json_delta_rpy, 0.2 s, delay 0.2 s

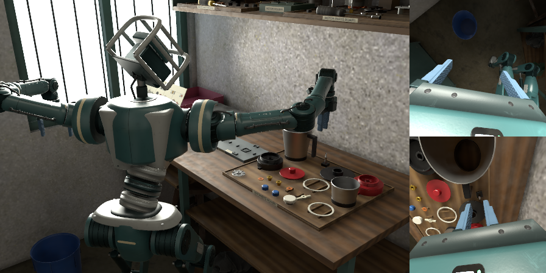R 410 -610 176, 0 1 -100, 85 -53 0, 26. L 195 476 160, -1 0 -100, 17 -99 0, 110. Base. Camera -1211 -536 779, 90 23 -38, 24 -97 -3

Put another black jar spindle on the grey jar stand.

{"right": {"position": {"x": -1.2, "y": -3.5, "z": -30.8}, "rotation": {"roll": 0.3, "pitch": 0.0, "yaw": -1.7}}}
